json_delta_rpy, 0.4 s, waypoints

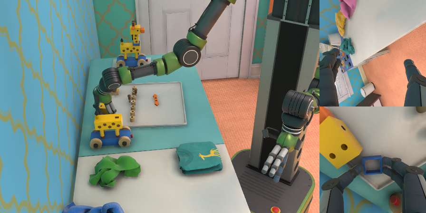R 531 -612 25, 1 0 -100, -4 100 0, 37, tips 0 -28 146, 12 26 147, -12 26 147. L 600 221 178, 75 0 -66, -66 0 -75, 126, tips 0 75 145, 12 -74 147, -12 -74 147. Base. Camera 1478 479 1029, -65 -52 -56, -61 79 -4

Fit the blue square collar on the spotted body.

{"right": {"position": {"x": 0.2, "y": -0.1, "z": 3.3}, "rotation": {"roll": 0.0, "pitch": 0.0, "yaw": -0.5}, "grip": 0.16, "thumb": {"thumb_x": 0.0, "thumb_y": 8.9, "thumb_z": -3.0}, "index": {"index_x": 0.0, "index_y": -6.9, "index_z": -2.1}, "middle": {"middle_x": 0.0, "middle_y": -6.9, "middle_z": -2.1}}, "left": {"position": {"x": -0.2, "y": 0.0, "z": 0.0}}, "base": {"forward": -0.2, "left": -0.1, "turn_left": 0.0}}
